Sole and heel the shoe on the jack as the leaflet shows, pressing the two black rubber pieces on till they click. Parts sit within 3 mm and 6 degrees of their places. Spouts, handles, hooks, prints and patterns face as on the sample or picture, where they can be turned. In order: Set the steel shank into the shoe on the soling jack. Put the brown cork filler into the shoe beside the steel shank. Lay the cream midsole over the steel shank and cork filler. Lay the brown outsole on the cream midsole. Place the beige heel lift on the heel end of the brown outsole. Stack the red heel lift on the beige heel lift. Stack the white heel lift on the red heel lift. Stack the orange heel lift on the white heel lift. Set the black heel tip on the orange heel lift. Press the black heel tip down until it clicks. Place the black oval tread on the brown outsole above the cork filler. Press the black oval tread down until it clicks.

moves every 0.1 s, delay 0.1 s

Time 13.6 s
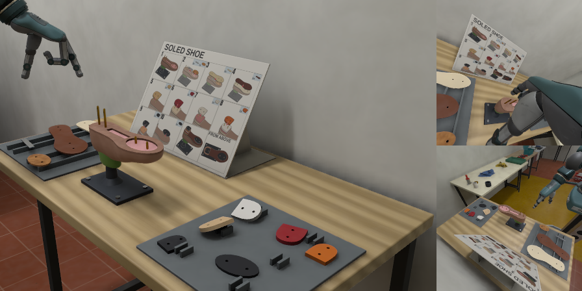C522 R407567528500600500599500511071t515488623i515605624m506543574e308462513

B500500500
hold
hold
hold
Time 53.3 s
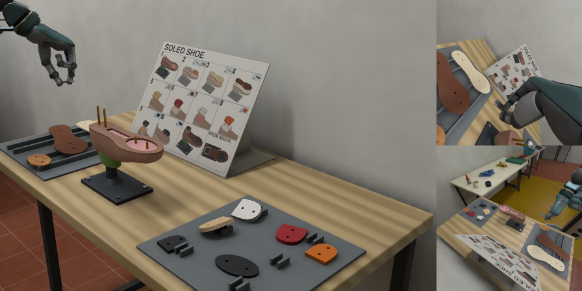C522 R408574546519596478577500564001t515536624i516559625m507544564e315465515

hold
R500500499500500500500
B503500501
R500500500 B513500502
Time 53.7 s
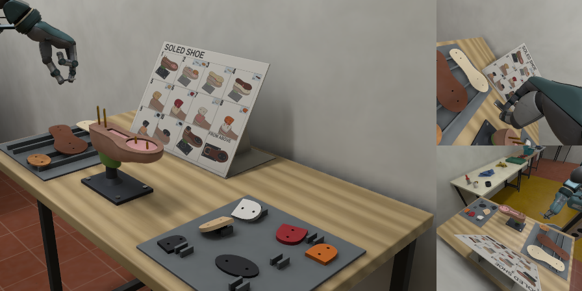C522 R408574546519596477577500564001t515536624i516559625m507544564e316465515

B527500504
Rt502511497m500501499 B542500507
B553501510
B560501511
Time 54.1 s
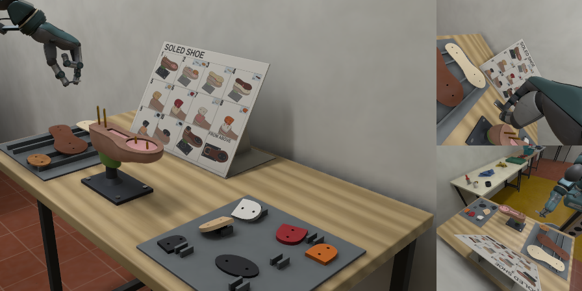C522 R416574537519595477576500565001t515535624i516559625m507545563e325465504

B564501510
B565501508
B563501509
B556500507
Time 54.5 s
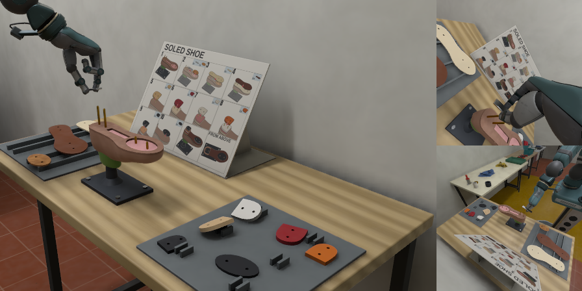C522 R432574521520596478574500567002t516535624i516559625m507545563e343465485

B545500505
B532500505
B518500504
hold
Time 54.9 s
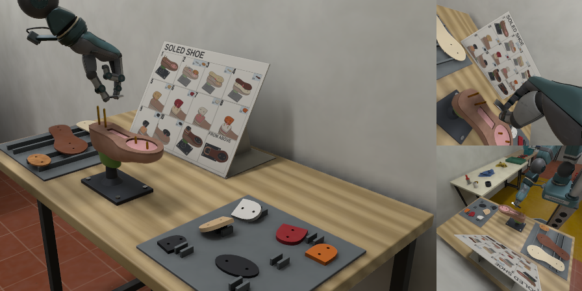C522 R443574511520596479573500568002t516535624i516559625m507545563e353465475

hold
hold
hold
hold
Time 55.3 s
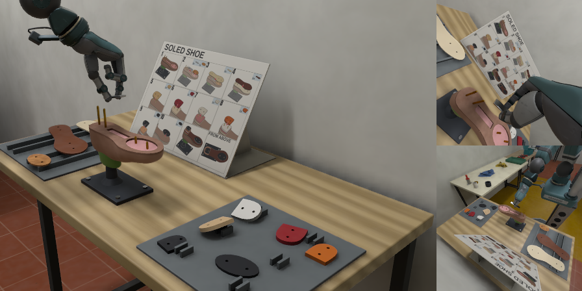C522 R443574511520596478573500568002t516535624i516559625m507545563e353465475

hold
hold
R500505499
R500512499
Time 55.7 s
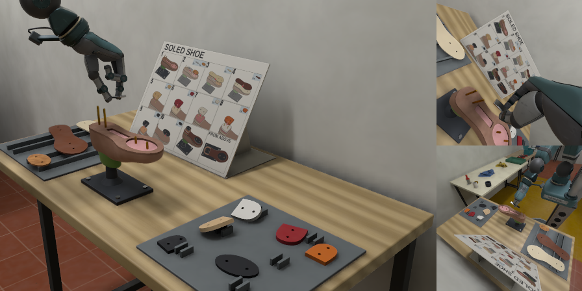C522 R443574511520596478573500568002t516535624i516559625m507545563e353465475

R501521498499499500500
R501528498
R501530497499499500500
R500527498499499500500
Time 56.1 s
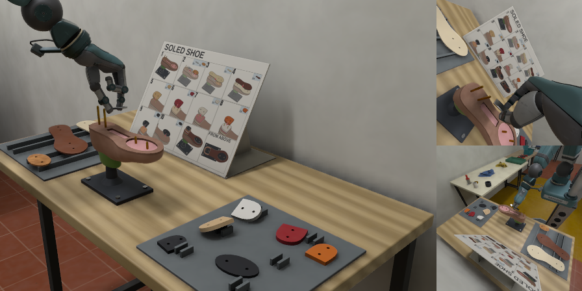C522 R444583510520595477573501569002t516535624i516559625m507545563e360467478

R500518498
R500510499
R500504500
R499502500
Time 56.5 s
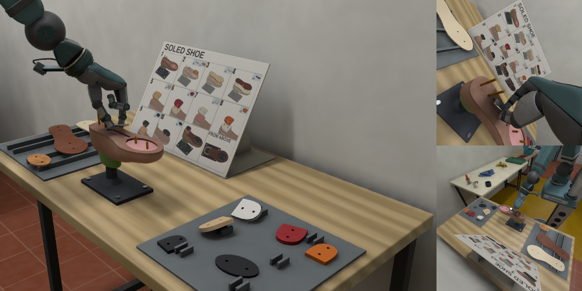C522 R444590509521595477572501569002t516535624i516558625m507545563e364469479

hold
hold
hold
R500501500500499499500
R500503500499499499500
